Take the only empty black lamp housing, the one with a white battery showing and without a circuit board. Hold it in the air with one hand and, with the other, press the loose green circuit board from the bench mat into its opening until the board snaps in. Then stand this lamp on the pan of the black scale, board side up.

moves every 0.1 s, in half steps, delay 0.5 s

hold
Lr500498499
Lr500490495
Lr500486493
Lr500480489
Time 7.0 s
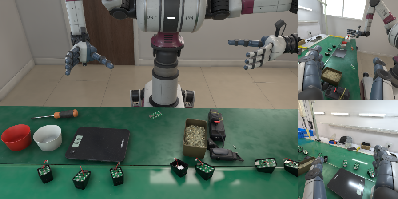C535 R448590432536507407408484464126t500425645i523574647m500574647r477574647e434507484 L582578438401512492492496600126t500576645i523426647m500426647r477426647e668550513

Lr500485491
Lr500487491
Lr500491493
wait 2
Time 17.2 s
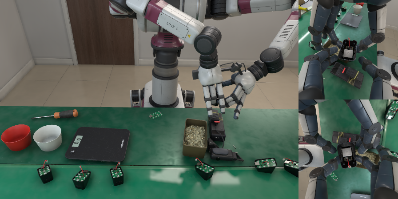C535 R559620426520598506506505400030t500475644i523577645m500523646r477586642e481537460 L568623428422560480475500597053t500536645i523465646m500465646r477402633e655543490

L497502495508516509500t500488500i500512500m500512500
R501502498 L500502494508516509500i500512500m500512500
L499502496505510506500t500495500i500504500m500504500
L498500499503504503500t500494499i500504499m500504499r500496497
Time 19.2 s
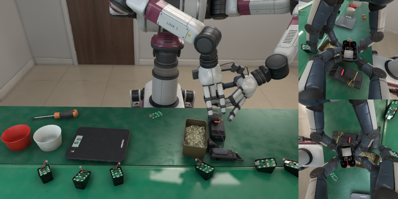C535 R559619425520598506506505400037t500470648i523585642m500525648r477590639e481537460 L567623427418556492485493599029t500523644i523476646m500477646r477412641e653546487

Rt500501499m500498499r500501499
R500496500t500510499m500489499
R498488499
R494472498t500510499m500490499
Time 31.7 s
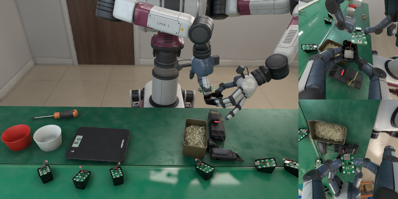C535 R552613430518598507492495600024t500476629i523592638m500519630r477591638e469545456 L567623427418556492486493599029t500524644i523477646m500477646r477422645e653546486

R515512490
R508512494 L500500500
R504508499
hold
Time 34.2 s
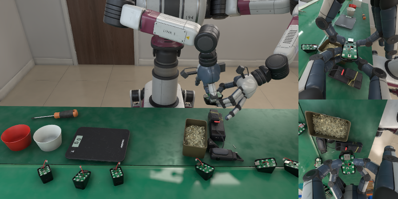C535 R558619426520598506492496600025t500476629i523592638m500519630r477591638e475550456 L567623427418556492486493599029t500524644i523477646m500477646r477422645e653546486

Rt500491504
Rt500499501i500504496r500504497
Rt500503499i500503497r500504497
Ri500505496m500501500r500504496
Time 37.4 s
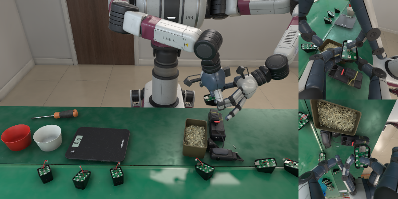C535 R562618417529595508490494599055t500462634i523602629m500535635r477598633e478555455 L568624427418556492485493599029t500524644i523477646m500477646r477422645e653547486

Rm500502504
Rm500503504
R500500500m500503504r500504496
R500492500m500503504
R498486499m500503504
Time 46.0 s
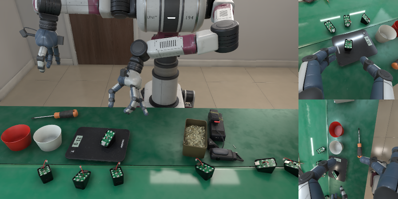C535 R402600446481594472489526596056t500462634i523602629m500536636r477601631e380562533 L474628425467572439411497545062t500540645i523462646m500461647r477399630e571571454

hold
hold
hold
hold
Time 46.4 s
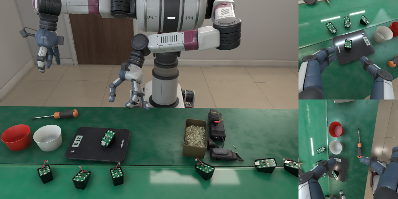C535 R402600446481594472489526596056t500462634i523602629m500536636r477601631e380562533 L475625427467573440411497545062t500540645i523462646m500461647r477399630e572568454

hold
hold
hold
hold
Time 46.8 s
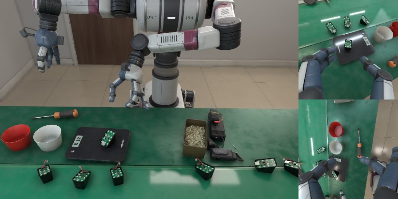C535 R402600446481594472489526596056t500462634i523602629m500536636r477601631e380562533 L475625427467573440411497545062t500540645i523462646m500461647r477399630e572568454

hold
hold
hold
hold
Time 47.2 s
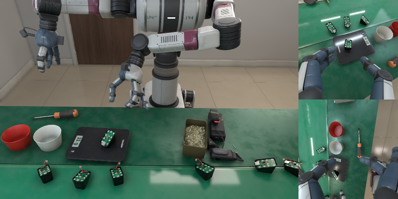C535 R402600446481594472489526596056t500462634i523602629m500536636r477601631e380562533 L475625427467573440411497545062t500540645i523462646m500461647r477399630e572568454

done
